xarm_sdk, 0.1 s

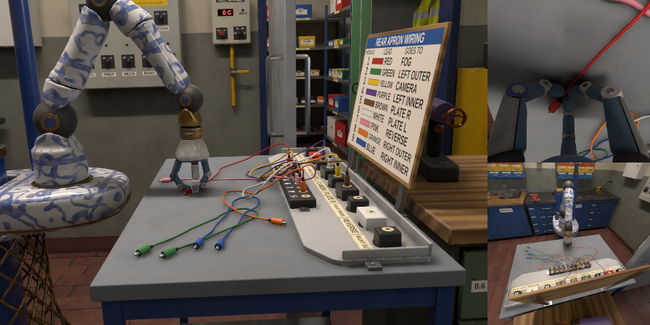R 422 -37 850, 0 0 -100, 95 -30 0, 5, tips 0 -16 132, 7 4 133, -6 3 133. Base. Camera 520 -1242 1203, 3 97 -22, 100 -4 -3
arm.set_servo_cartesian([421.7, -37.5, 849.8, -179.8, 0.2, 72.4])
arm.set_gripper_position(29)
arm.move_thumb(0.0, -16.4, 132.4)
arm.move_index(7.1, 3.7, 133.2)
arm.move_middle(-6.3, 3.1, 133.2)
base.move(0.0, 0.0, 0.0)

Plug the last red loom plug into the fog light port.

arm.set_servo_cartesian([420.7, -37.7, 847.3, -179.6, 0.3, 72.5])
arm.set_gripper_position(0)
arm.move_thumb(0.0, -16.2, 132.2)
arm.move_index(2.2, 0.8, 132.9)
arm.move_middle(-0.8, 0.6, 132.6)
base.move(-0.1, 0.0, 0.0)
